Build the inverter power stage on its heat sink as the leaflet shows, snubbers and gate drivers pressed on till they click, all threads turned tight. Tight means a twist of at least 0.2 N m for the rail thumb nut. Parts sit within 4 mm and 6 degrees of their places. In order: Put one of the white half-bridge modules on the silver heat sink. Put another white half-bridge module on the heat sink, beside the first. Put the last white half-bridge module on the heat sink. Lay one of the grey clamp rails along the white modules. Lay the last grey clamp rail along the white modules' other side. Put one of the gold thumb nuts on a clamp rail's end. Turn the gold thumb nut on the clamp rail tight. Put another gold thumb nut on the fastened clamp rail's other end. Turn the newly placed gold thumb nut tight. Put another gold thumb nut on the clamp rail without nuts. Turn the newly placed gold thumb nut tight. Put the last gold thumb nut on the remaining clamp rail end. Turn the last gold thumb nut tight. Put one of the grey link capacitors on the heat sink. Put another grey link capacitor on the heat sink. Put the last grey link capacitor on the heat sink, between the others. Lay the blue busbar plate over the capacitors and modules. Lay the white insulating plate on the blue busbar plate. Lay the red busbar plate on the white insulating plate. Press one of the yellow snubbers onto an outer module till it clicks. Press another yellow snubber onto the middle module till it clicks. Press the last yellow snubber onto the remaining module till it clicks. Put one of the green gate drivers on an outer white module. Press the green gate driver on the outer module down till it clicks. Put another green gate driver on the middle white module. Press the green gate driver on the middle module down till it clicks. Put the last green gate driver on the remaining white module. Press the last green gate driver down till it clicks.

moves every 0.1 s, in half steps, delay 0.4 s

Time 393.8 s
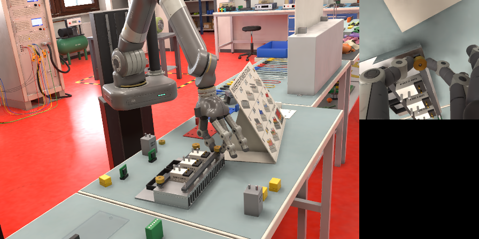C519 R522630550510599487558484420018t500479674i530595677m500521677r470596676e480492620

hold
hold
R497498501500498500500t500516494m500474489
R497500501500490500500t500502499m500497499
R498500499500458500500t500499500m500501500
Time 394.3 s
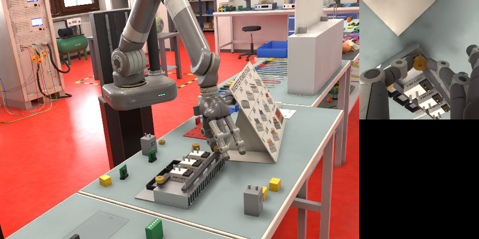C519 R522630550507599486546484413018t500479674i530595677m500521677r470595677e482492621

R498500499500426500500m500499500
R497500498501414498500m500499500
R498500499501412498500e458506462
R498500499501428498500t500506498i500527483m500485495r500527483
R500500500500464500500t500518493i500521487m500467485r500521487
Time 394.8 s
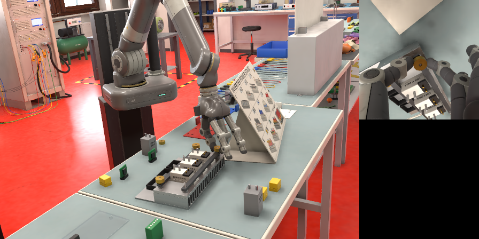C519 R522630550510599488565484426023t500477674i530595677m500524678r470595677e477492617

R500500500t500528487i500507495m500454474r500507495
Ri500495503r500494504
Rt500528487i500492505m500456475r500492505
R499500502501500498500i500492505r500492505
Ri500492505r500492505
